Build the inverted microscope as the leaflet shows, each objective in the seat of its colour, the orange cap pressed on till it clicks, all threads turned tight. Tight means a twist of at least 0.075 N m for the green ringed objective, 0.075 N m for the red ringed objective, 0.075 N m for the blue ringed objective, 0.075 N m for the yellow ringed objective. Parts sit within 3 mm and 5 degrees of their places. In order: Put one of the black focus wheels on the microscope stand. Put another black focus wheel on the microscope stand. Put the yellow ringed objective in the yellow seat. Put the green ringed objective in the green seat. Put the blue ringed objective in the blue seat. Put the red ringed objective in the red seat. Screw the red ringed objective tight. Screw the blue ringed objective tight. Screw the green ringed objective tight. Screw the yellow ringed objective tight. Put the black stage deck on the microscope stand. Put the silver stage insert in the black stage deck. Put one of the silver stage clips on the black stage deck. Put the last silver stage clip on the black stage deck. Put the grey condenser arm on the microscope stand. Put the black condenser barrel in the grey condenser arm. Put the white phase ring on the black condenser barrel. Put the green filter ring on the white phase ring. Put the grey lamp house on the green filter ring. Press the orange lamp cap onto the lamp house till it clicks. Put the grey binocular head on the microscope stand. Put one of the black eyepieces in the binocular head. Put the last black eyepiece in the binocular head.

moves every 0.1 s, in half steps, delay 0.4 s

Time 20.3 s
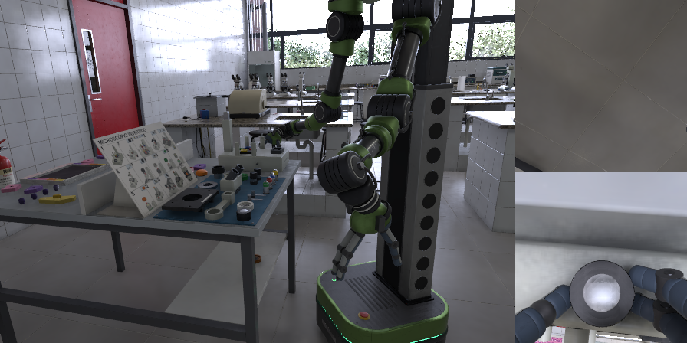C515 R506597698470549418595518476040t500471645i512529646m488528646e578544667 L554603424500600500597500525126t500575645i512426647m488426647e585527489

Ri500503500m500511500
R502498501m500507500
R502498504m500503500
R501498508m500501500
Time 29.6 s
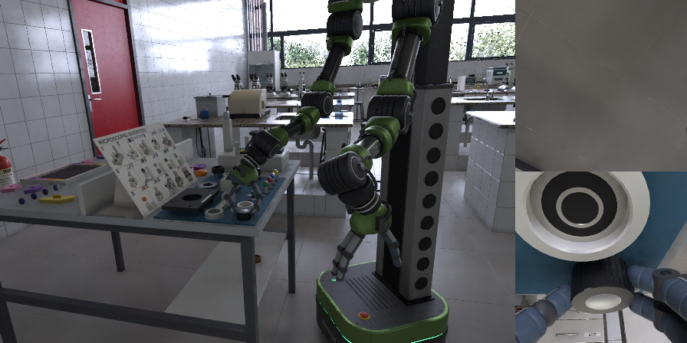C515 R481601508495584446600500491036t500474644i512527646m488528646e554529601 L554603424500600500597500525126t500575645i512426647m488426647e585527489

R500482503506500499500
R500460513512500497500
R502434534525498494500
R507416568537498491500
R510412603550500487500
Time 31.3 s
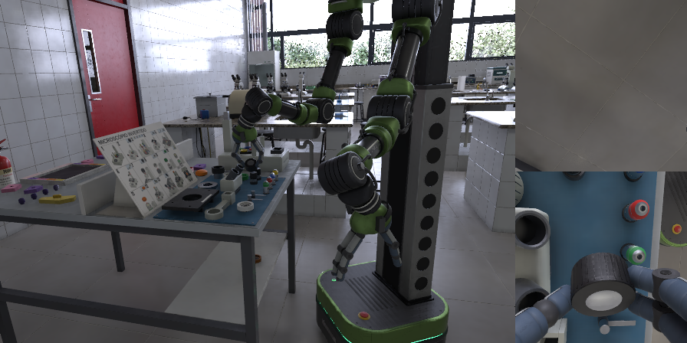C515 R487576571515597521598488485035t500474644i512526646m488527646e558537615 L554603424500600500597500525126t500575645i512426647m488426647e585527489

R494552668558500483500
R495570659558500483500
R499582644555500487500
R502588624550500487500
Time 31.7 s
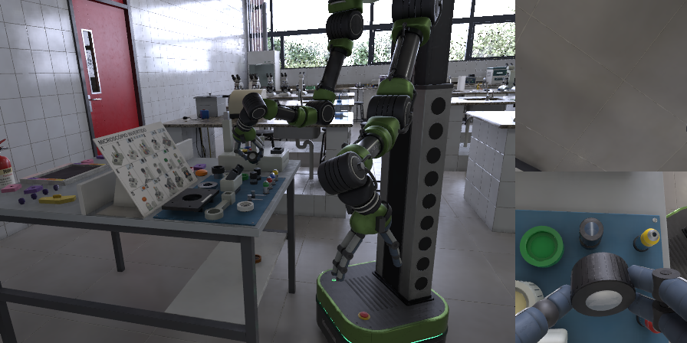C515 R487578600524584549597484480035t500474644i512526646m488527646e560540621 L554603424500600500597500525126t500575645i512426647m488426647e585527489

R505576596540500490500
R505556566528500493500
R503532540517498498500
R503514520508498499500
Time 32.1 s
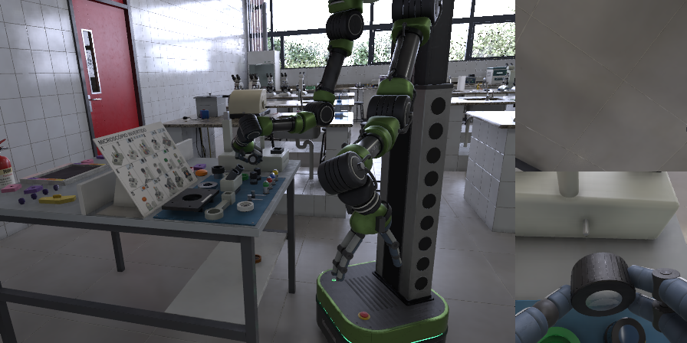C515 R487590624531563571595482475035t500474644i512526646m488526646e560541625 L554603424500600500597500525126t500575645i512426647m488426647e585527489

Rt500518495i500483495m500484496
Rt500516496i500485496m500486496
hold
hold
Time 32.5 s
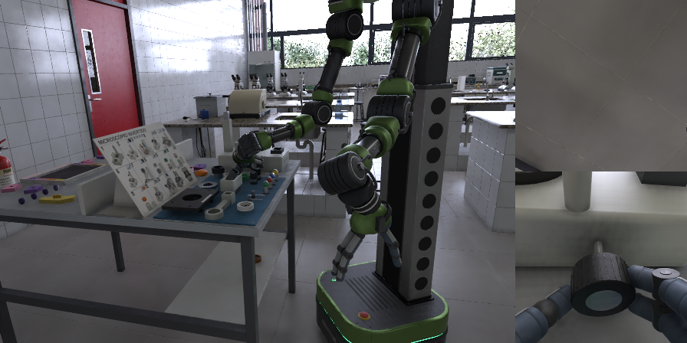C515 R488597632533552579595482473035t500474644i512526646m488527646e558540626 L554603424500600500597500525126t500575645i512426647m488426647e585527489

hold
R502500501
hold
hold
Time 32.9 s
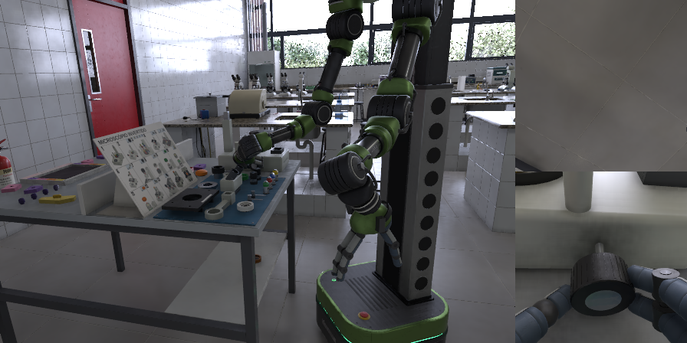C515 R488597633533552579595482473036t500474645i512526646m488527646e558540626 L554603424500600500597500525126t500575645i512426647m488426647e585527489

R502500501
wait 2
R502502501506502499500
R502502501512502497500
R500504500518502496500
R502504501519502494500
R500502500515502496500
hold
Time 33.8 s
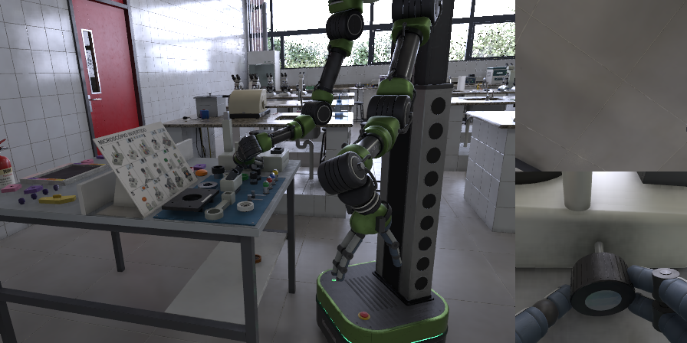C515 R488598633533549580594483472036t500474645i512526646m488527646e557539625 L554603424500600500597500525126t500575645i512426647m488426647e585527489

hold
hold
hold
R502498504
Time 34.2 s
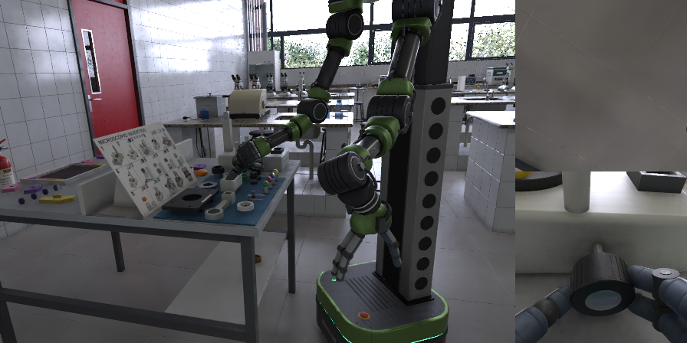C515 R488598632535541584594483469036t500474645i512526646m488527646e552537621 L554603424500600500597500525126t500575645i512426647m488426647e585527489

R504498508
R506498512
R506500515
R505500516
R505500516
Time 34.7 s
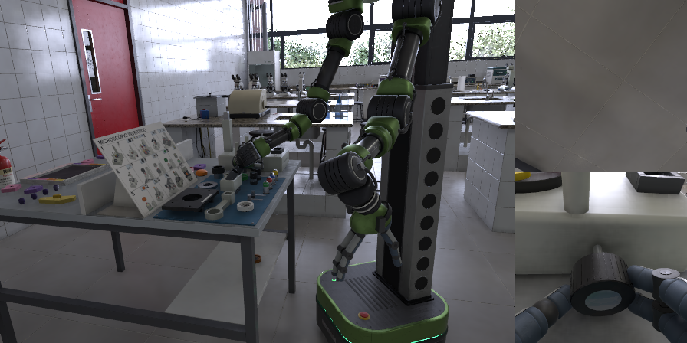C515 R488598633535541584593483469036t500474645i512526646m488527646e552537621 L554603424500600500597500525126t500575645i512426647m488426647e585527489

R505498516
R504498515
R504498515
R505500516
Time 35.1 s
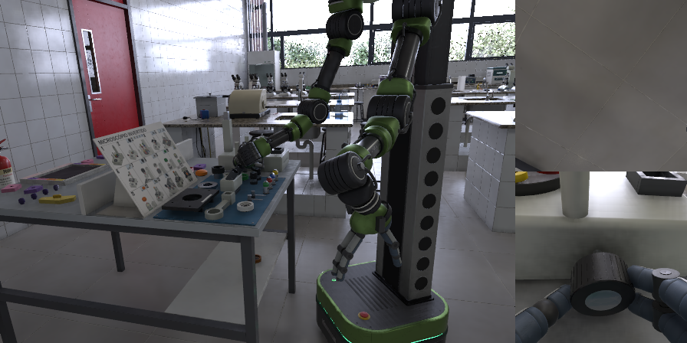C515 R489598635536541584593483469036t500474645i512526646m488527646e554538623 L554603424500600500597500525126t500575645i512426647m488426647e585527489

R505498516
R505498516
R504498515
R505500514
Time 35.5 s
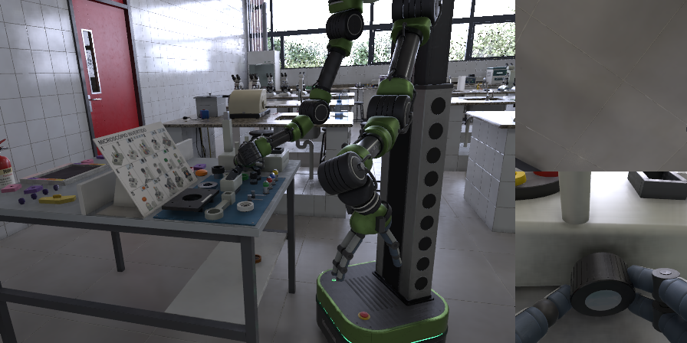C515 R489598637536541584593483469036t500474645i512526646m488527646e555539624 L554603424500600500597500525126t500575645i512426647m488426647e585527489

R505498514
R506498515
R505498514
hold
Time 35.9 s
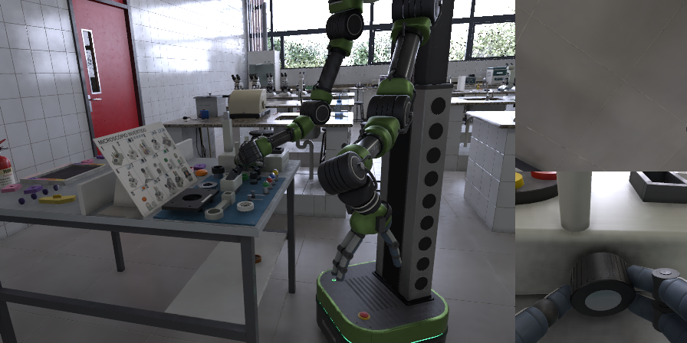C515 R490598639536541584593483469036t500474645i512526646m488527646e557540626 L554603424500600500597500525126t500575645i512426647m488426647e585527489

hold
Rt500519494i500482494m500484495
Rt500522492i500480493m500482494
Rt500524491i500478492m500480493
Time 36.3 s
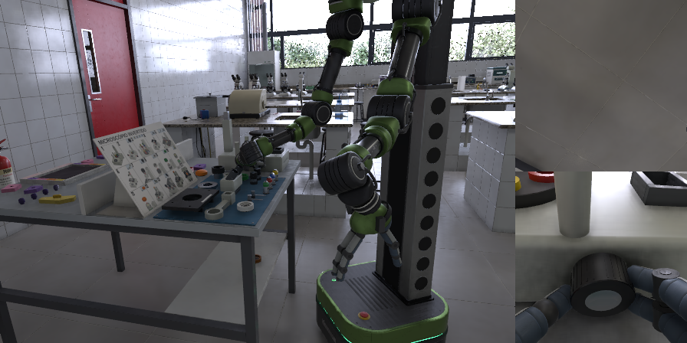C515 R490598641535541584594483469036t500474645i512526646m488527646e558540627 L554603424500600500597500525126t500575645i512426647m488426647e585527489

Rt500518494i500484495m500485496
Rt500506499i500494499m500495499
Rt500499500i500501500m500501500
Rt500498500i500502500m500502500
Rt500497500i500503500m500503500
R502500504t500496500i500504500m500504500
Rt500495500i500504500m500505500
Rm500503500
Ri500502500
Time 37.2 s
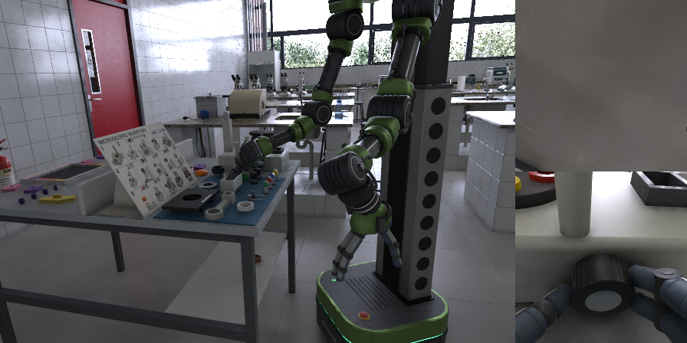C515 R490598641535541584593483469040t500471645i512528646m488529646e558540627 L554603424500600500597500525126t500575645i512426647m488426647e585527489

hold
hold
hold
R500498497497500500500
